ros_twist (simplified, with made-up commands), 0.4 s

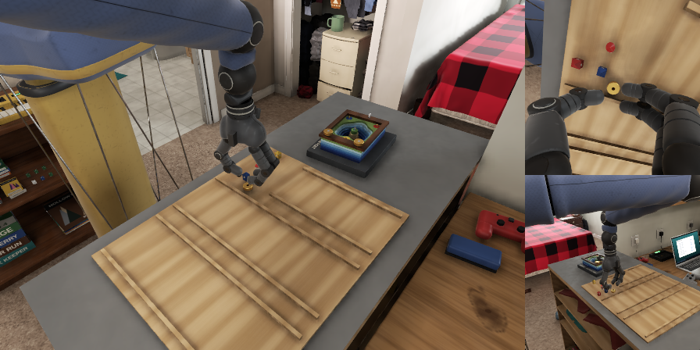R 624 -163 907, 0 0 -100, 100 -4 0, 24, tips 0 -24 159, 15 23 160, -15 22 160. Camera 953 -727 1438, -35 69 -63, 91 42 -4

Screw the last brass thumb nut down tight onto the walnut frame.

twist: {linear: {x: -0.004, y: -0.002, z: -0.042}, angular: {x: 0.00, y: 0.00, z: 0.00}}
gripper: {position: 0.024}
thumb: {thumb_x: 0.000, thumb_y: 0.000, thumb_z: 0.000}
index: {index_x: 0.000, index_y: 0.000, index_z: 0.000}
middle: {middle_x: 0.000, middle_y: 0.000, middle_z: 0.000}
